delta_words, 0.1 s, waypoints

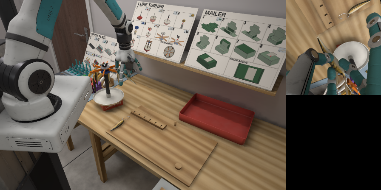R -91 496 937, 0 100 0, -86 0 51, 20, tips 0 -13 144, 93 -30 143, 14 12 146, -16 16 146, -93 -30 143. Base. Camera 1561, 0 56 83, 100 1 0

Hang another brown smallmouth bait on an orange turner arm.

R right 4 down 12 away 2 cw 2 close 14t500500500i500500500m494499498r506498498l500500500 B500500500
